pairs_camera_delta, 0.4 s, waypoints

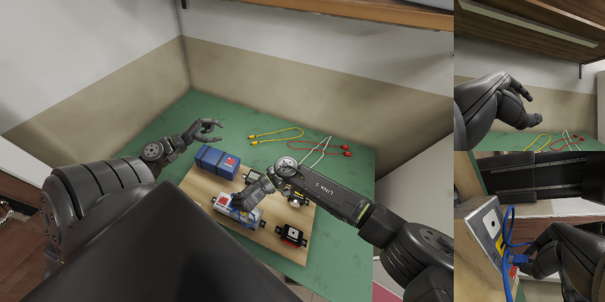R 23 171 556, -68 28 68, -45 58 -68, 5, tips 9 24 104, 14 46 106, 6 38 53, -9 35 47, -18 35 43. L -24 -60 538, 95 13 28, -15 99 7, 15, tips 13 -20 105, 13 -59 105, 6 -37 62, -8 -34 55, -18 -33 50. Base. Head 40 53. Camera 636, 0 -60 -80

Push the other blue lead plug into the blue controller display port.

R: position x=+0 y=+5 z=+10 rotation rx=-4.3 ry=-1.6 rz=+1.2 grip=-5 thumb thumb_x=+6 thumb_y=+28 thumb_z=-11 index index_x=+6 index_y=-30 index_z=-16 middle middle_x=+0 middle_y=+0 middle_z=+0 ring ring_x=+0 ring_y=+0 ring_z=+0 little little_x=+0 little_y=+0 little_z=+0 | L: position x=+0 y=+0 z=+0 grip=-1 index index_x=+0 index_y=+0 index_z=+0 middle middle_x=+0 middle_y=+1 middle_z=+0 ring ring_x=+0 ring_y=+0 ring_z=+0 little little_x=+0 little_y=+0 little_z=+0 | base forward=+0 left=+0 turn_left=+0.0
